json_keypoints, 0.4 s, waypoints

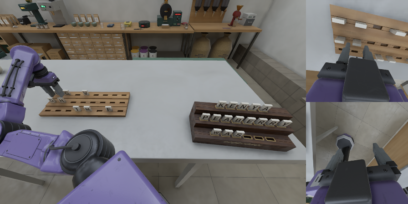R 431 -519 1386, 0 0 -100, -17 -99 0, 94. L 62 762 1136, 0 0 -100, 70 -71 0, 42. Base. Head 45 46. Camera 107 57 1558, 49 49 -72, 71 -71 0
{"right": {"points": [430.6, -519.2, 1506.1, 440.2, -462.9, 1386.2, 421.1, -575.3, 1386.1]}, "left": {"points": [61.5, 762.5, 1256.5, 83.5, 740.3, 1136.5, 40.2, 784.3, 1136.4]}, "base": [0.0, 0.0, 0.000], "head": [0.788, 0.803]}

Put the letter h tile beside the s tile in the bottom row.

{"right": {"points": [430.6, -519.4, 1506.0, 440.3, -463.1, 1386.1, 421.2, -575.5, 1385.9]}, "left": {"points": [62.5, 763.7, 1222.7, 84.5, 741.5, 1102.8, 41.2, 785.5, 1102.6]}, "head": [0.785, 0.801]}
